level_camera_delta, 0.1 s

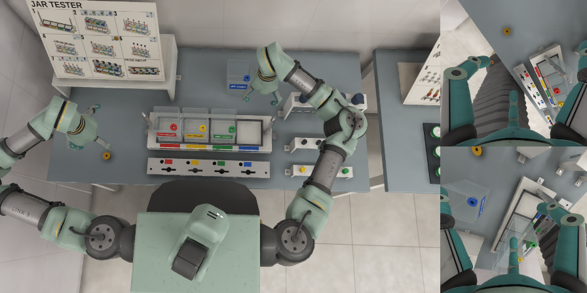R 149 1050 452, 0 100 -2, -14 -2 -99, 125, tips 0 -107 132, 45 26 146, -45 26 146. L -397 996 272, 0 100 1, 3 -1 100, 124, tips 0 106 132, 45 -26 147, -45 -26 147. Base. Camera 1283, 0 97 24, 100 0 0

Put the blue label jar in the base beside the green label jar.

R459528556502493500499t500500500i501500500m499500500 L470486488499500500501t500500500i500500500m500500500 B500500500
